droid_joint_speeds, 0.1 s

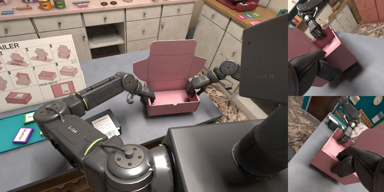R joints 61 52 -66 103 101 -62 -45, 477 -130 86, 1 8 -100, 8 99 8, 5, tips 13 30 104, 18 47 105, 4 49 105, -10 51 102, -22 53 92. L joints 66 49 -80 103 96 -51 -40, 477 99 47, 4 -7 -100, -10 99 -7, 6, tips 13 -30 104, 17 -47 104, 3 -50 104, -10 -51 102, -24 -55 91. Torso joints 736. Base. Camera -28 221 685, 65 -13 -75, -13 -99 5

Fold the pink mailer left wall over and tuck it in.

[0.00, 0.01, 0.00, 0.01, 0.00, 0.00, 0.00, 1.00, 0.000, 0.000, 0.000, 0.000, 0.000, 0.000, -0.001, 0.011, 0.007, 0.000, 0.000, 0.000, -0.012, -0.005, 0.001, 0.00, 0.00, 0.00, 0.01, -0.01, 0.00, 0.01, 0.99, 0.000, 0.000, 0.000, 0.000, 0.000, 0.000, 0.000, 0.000, 0.000, 0.000, 0.000, 0.000, 0.000, 0.000, 0.000, 0.000, -0.003, 0.015, -0.02]
